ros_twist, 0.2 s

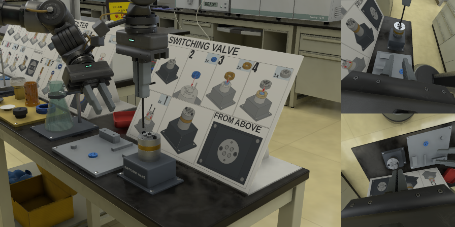R 593 -31 193, 0 0 -100, -18 98 0, 3. L 569 112 124, 7 -78 -62, -100 -9 0, 24. Base. Camera 194 -764 423, 51 80 -32, 84 -54 0

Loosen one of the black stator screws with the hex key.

right_twist: {linear: {x: 0.004, y: -0.006, z: -0.017}, angular: {x: 0.00, y: 0.00, z: 0.00}}
right_gripper: {position: 0.000}
left_twist: {linear: {x: 0.000, y: 0.000, z: 0.000}, angular: {x: 0.00, y: 0.00, z: 0.00}}
left_gripper: {position: 0.024}
cmd_vel: {linear: {x: 0.000, y: 0.000}, angular: {z: 0.00}}
